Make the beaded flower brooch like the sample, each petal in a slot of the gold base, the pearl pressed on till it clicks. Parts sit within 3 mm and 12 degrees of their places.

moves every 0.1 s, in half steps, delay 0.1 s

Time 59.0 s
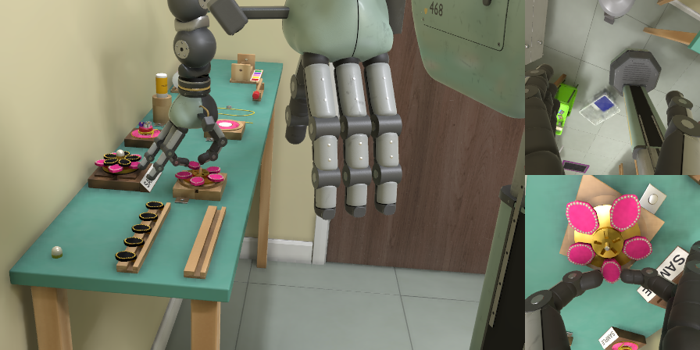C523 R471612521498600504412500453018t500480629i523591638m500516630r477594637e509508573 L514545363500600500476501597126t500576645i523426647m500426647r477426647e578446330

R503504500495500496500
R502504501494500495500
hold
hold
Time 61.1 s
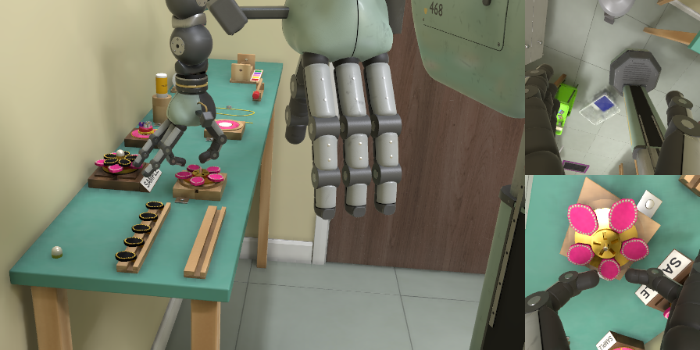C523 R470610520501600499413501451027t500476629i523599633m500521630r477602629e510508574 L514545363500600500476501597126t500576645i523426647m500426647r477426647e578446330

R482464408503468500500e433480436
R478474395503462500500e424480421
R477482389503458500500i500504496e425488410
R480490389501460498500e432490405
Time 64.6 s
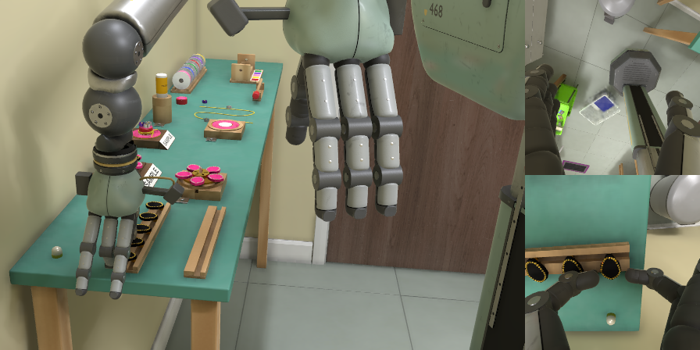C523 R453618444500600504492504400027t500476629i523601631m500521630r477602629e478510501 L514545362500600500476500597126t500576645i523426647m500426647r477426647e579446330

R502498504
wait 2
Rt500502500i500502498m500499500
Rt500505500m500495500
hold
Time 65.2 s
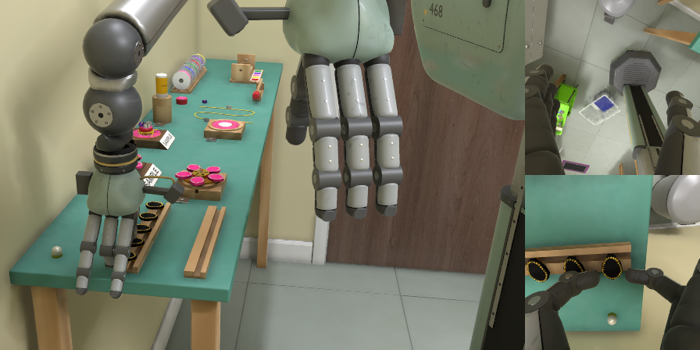C523 R453618444500600503492504400026t500477629i523601631m500521630r477602629e478510501 L514545362500600500476500597126t500576645i523426647m500426647r477426647e579446330

Rt500504500i500502498m500495500
Rt500503500m500495500
Rt500498500m500499500
Rt500500499i500501499m500497498r500498502
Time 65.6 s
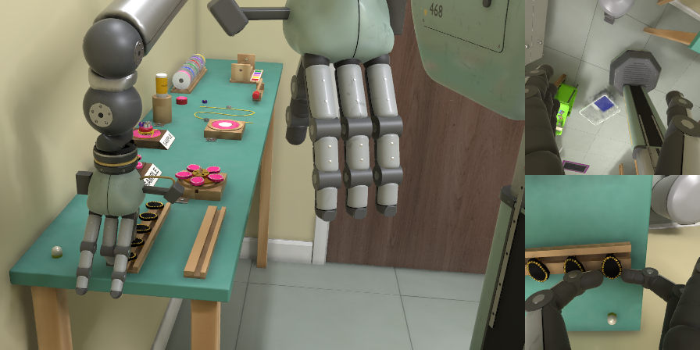C523 R453618444500600503492503400018t500481629i523600631m500516631r477602629e478510501 L514545362500600500476500597126t500576645i523426647m500426647r477426647e579446330

Ri500498502m500497498r500496504
Rt500503499i500496503m500496498r500494505
Ri500496503m500496499r500494505
Rr500494505
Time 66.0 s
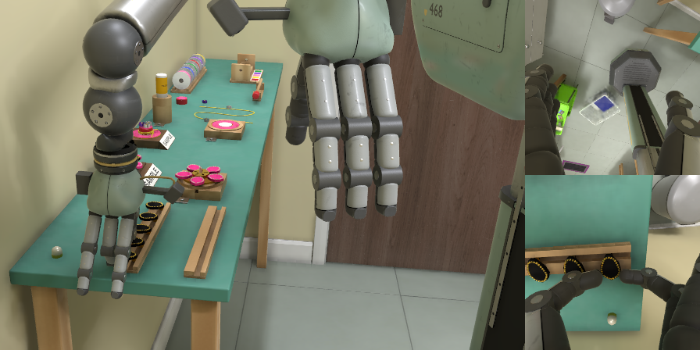C523 R453618444500600504492504400017t500480629i523597634m500515630r477598633e478510501 L514545362500600500476500597126t500576645i523426647m500426647r477426647e579446330

Ri500495503r500493505
Ri500495503r500496503
R502494501t500503499i500495503
R502478504500498500500i500495503r500498501e497482498
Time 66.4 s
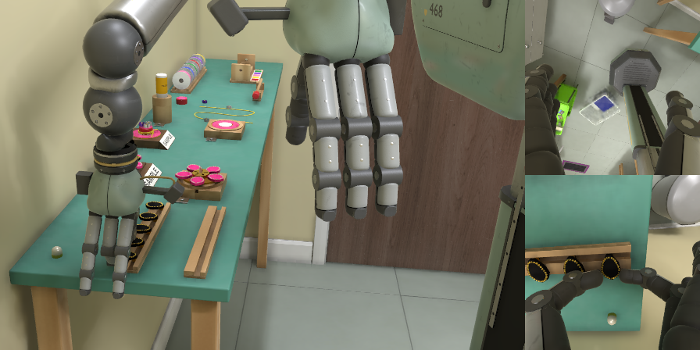C523 R453618444500600504492504400016t500481629i523591638m500515630r477592638e478510501 L514545362500600500476500597126t500576645i523426647m500426647r477426647e579446330

R505460514500496500500
R514448541500484500500
R522444573499472502500m500495498r500498501
R527452596499464502500
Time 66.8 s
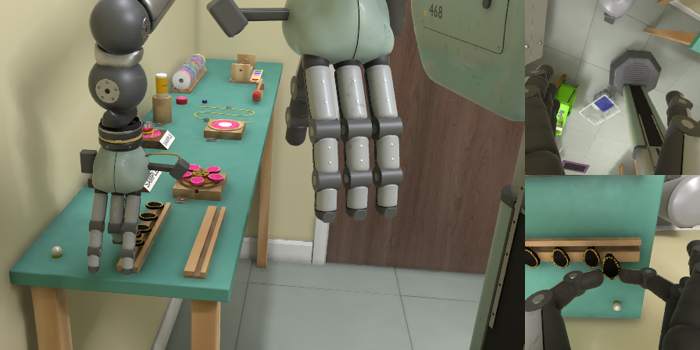C523 R455610449500600504500504400016t500481629i523587640m500515630r477589639e478504506 L514545362500600500476500597126t500576645i523426647m500426647r477426647e579446330

R530464609499460502500r500497501
R535478612500458500500e527466606
R533484611500456500500
R533490611498456499500
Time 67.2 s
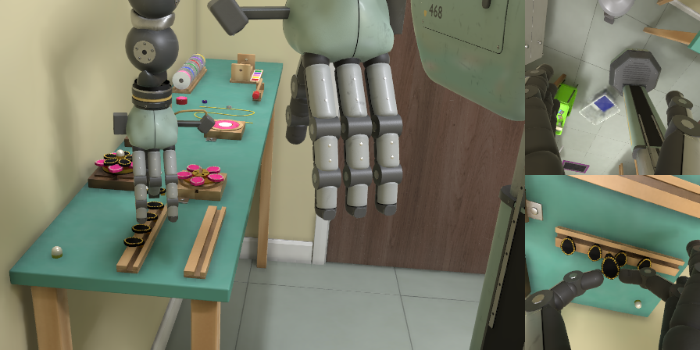C523 R461603472497600502530503405016t500481629i523587640m500514630r477586641e482495530 L514545363500600500476500597126t500576645i523426647m500426647r477426647e579447330

R533496611498456499500e552508616
R533504608500458500500e557522607
R530508606499460502500e562520593
R526514588500466500500e557520577
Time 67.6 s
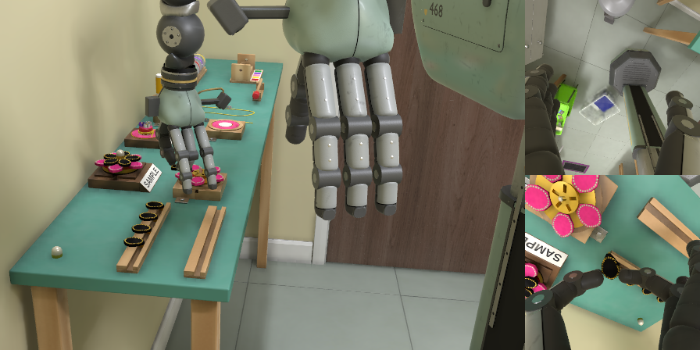C523 R468603496497600499559501419015t500481629i523587640m500514630r477586640e493496554 L514545363500600500476500597126t500576645i523426647m500426647r477426647e579446330

R520518566500472500500e546532555
R512522540500484500500
R507524518500494500500
R504514505
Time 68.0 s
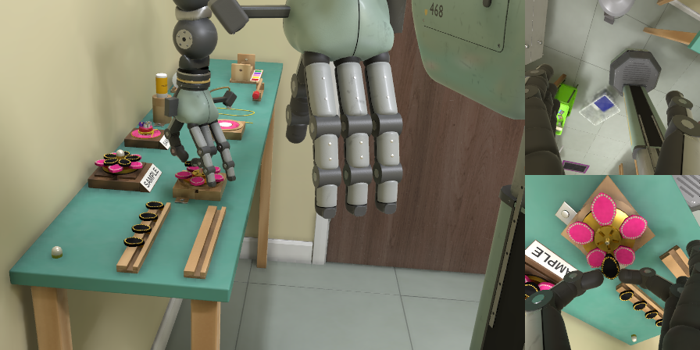C523 R471607509497600497572501431015t500481629i523587640m500514630r477586640e504501568 L514544363500600500476501597126t500576645i523426647m500426647r477426647e578446330

hold
hold
hold
hold
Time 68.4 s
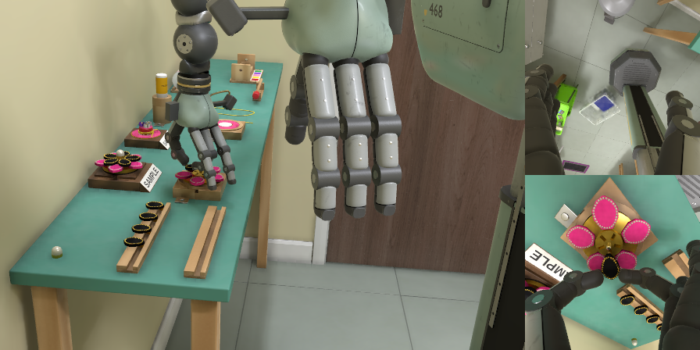C523 R471608509497600498572501431015t500481629i523587640m500514630r477586640e504502568 L514545363500600500476500597126t500576645i523426647m500426647r477426647e578446330

hold
R500498497
R501498496
hold
hold
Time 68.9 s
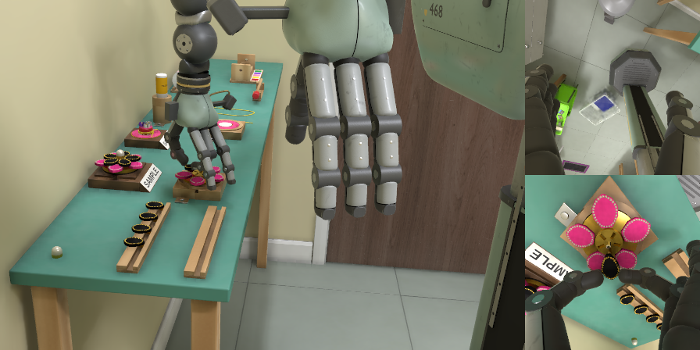C523 R471608509497600498572501431015t500481629i523587640m500514630r477586640e504502568 L514545363500600500476500597126t500576645i523426647m500426647r477426647e578446330

hold
R502502501499500502500
R500506500498500503500
R500508500
R503506500
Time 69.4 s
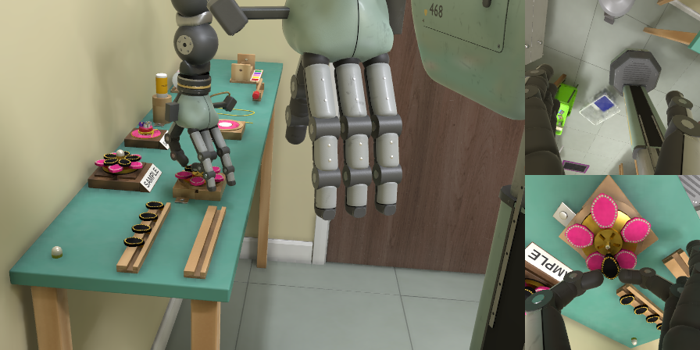C523 R471609509496600497572501431015t500481629i523587640m500514630r477586640e504502568 L514545363500600500476500597126t500576645i523426647m500426647r477426647e578446330

R503504500
R503504500
R502504501
R503504500501500498500
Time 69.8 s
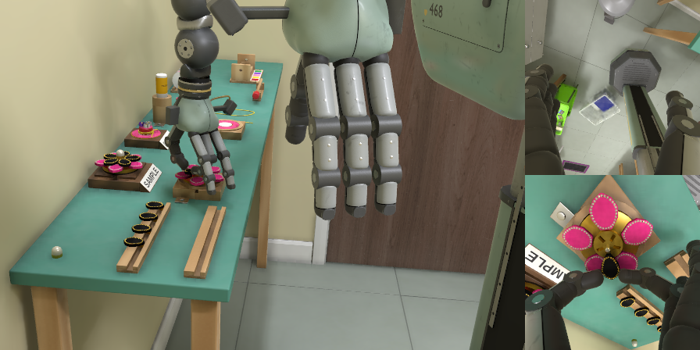C523 R471611509495600497572501431015t500481629i523587640m500514630r477586640e504503568 L514545363500600500476500597126t500576645i523426647m500426647r477426647e578446330

R501504498504500495500
R501504498506500495500
R500502500505500496500
hold
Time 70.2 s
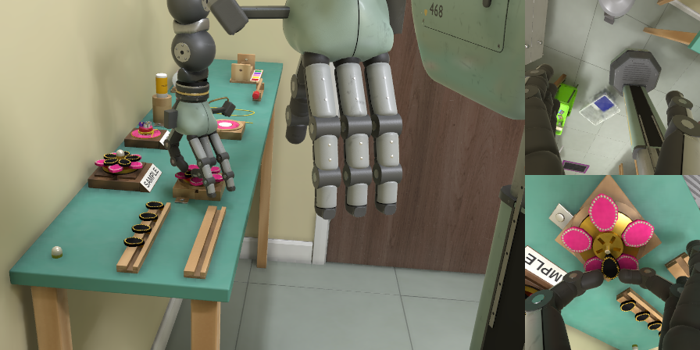C523 R471612509498600499572501431015t500481629i523587640m500514630r477586640e502503566 L514545363500600500476501597126t500576645i523426647m500426647r477426647e578446330

hold
hold
hold
Rm500498499
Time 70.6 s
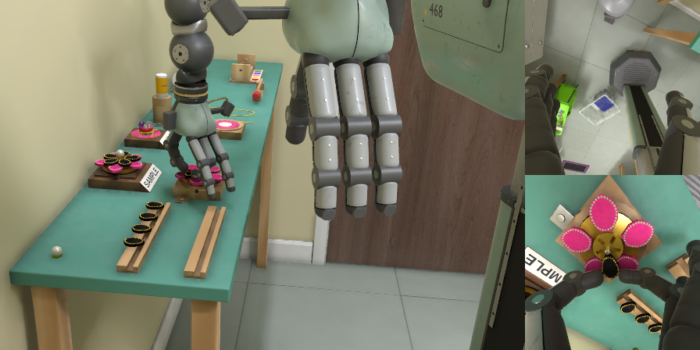C523 R471612509499600500572501431015t500481629i523587640m500514630r477586640e501503565 L514545363500600500476501597126t500576645i523426647m500426647r477426647e578446330

Rt500501500m500499500
Rt500499500m500501500
hold
Rt500498500m500501500
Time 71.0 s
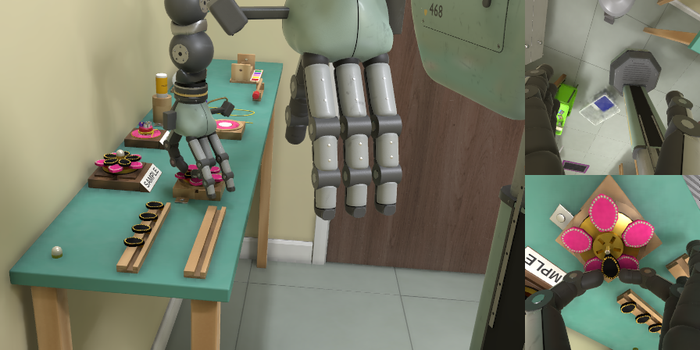C523 R471612509499600500572501431016t500481629i523587640m500514631r477586640e501503565 L514545363500600500476500597126t500576645i523426647m500426647r477426647e578446330

Rt500497500i500506496m500505500r500506496
Rt500496500i500510493m500507500r500509494
Ri500511493r500509494
Ri500508494m500503500r500507495
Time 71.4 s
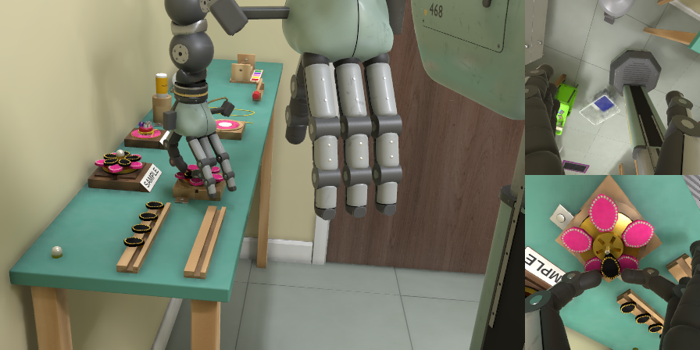C523 R471612509499600500572501431022t500478629i523592637m500518630r477590638e501503565 L514545363500600500476500597126t500576645i523426647m500426647r477426647e578446330

Rt500499500i500506495r500505497
Ri500503497r500504497
Rr500504497
R501496498500502500500r500504497
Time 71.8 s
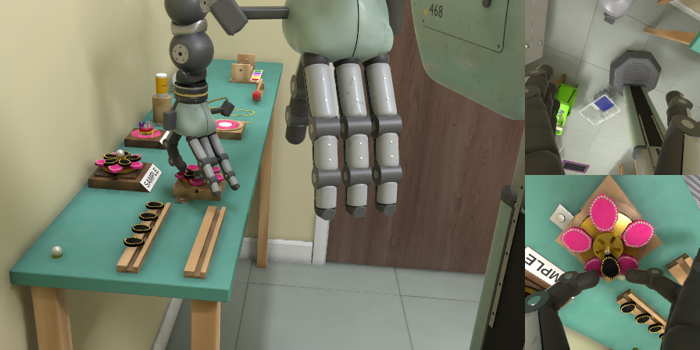C523 R471612509499600500572501431027t500476629i523598633m500521631r477599632e501503565 L514545363500600500476500597126t500576645i523426647m500426647r477426647e578446330

R500480493500504500500
R498464483500508500500
R488458450502522501500
R476462416502538501500
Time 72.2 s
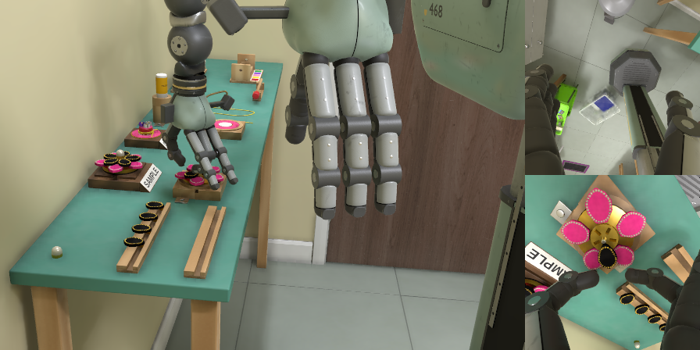C523 R470607506499600500568501427027t500476629i523599633m500521631r477602629e501502565 L514545363500600500476501597126t500576645i523426647m500426647r477426647e578446330

R469474396502548501500e435484410
R467484389502552501500e437492398
R468494387502552501500e443502393
R470506388500554500500e450512388
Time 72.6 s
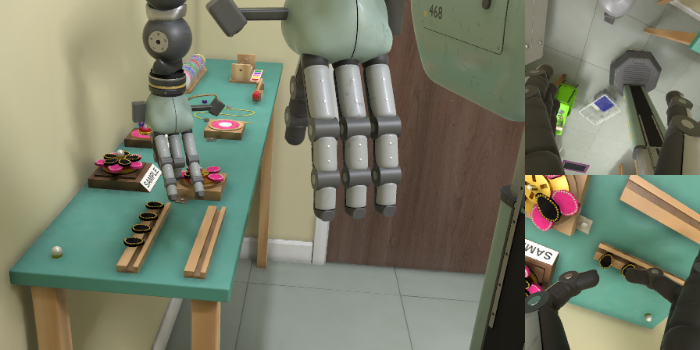C523 R463602484499600502539503408027t500476629i523599633m500521631r477602629e488499547 L514545363500600500476500597126t500576645i523426647m500426647r477426647e579447330

R470516394500552500500
R471524400500548500500
R478536420500538500500
R482540441499528502500
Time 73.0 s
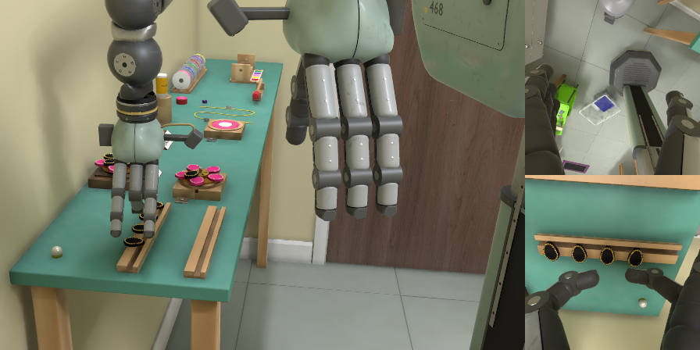C523 R456607461501600503502503400027t500476629i523599633m500521631r477602629e479503523 L514545363500600500476500597126t500576645i523426647m500426647r477426647e578446330

R492538471500514503500
R497530490500506503500
R500516500499502502500
hold
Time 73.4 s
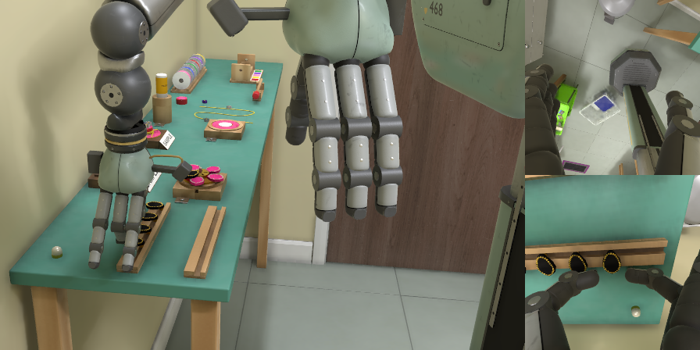C523 R454615455500600504492504400027t500476629i523599633m500521631r477602629e478510513 L514545362500600500476500597126t500576645i523426647m500426647r477426647e578446330

hold
hold
hold
R502498504
hold
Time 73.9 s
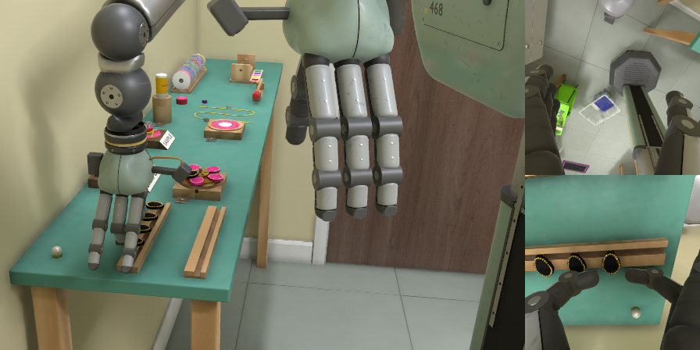C523 R454615455500600504492504400027t500476629i523599633m500521631r477602629e478510513 L514545362500600500476500597126t500576645i523426647m500426647r477426647e578446330

R502498504
hold
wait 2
R499504502500498500500
R497510500500496500500
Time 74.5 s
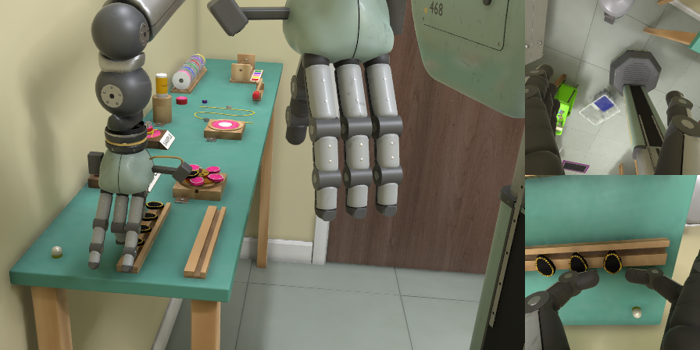C523 R454615455500600504492504400027t500476629i523599633m500521631r477602629e478510514 L514545362500600500476500597126t500576645i523426647m500426647r477426647e578446330

R499514502
R502512501
R503508502
R503504502
